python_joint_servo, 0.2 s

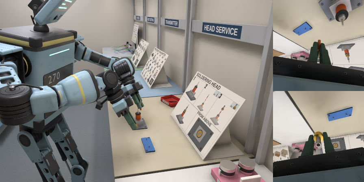R joints 91 46 -85 107 -120 75 -135, 541 -210 167, 47 4 -88, -28 95 -11, 25. L joints 74 20 -69 102 -137 84 -132, 517 15 145, 48 -21 -85, 41 91 0, 7. Torso joints 505. Base. Camera 741 -915 592, -24 90 -36, 97 24 -3
right.servo_j([1.594, 0.802, -1.475, 1.861, -2.096, 1.313, -2.354])
right.gripper.move(0.025)
left.servo_j([1.290, 0.352, -1.204, 1.781, -2.391, 1.466, -2.300])
left.gripper.move(0.007)
torso.move(0.505)
base.move(0.000, 0.000, 0.000)

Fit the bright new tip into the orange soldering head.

right.servo_j([1.595, 0.803, -1.475, 1.862, -2.096, 1.314, -2.353])
right.gripper.move(0.014)
left.servo_j([1.264, 0.456, -1.191, 1.909, -2.386, 1.497, -2.247])
left.gripper.move(0.000)
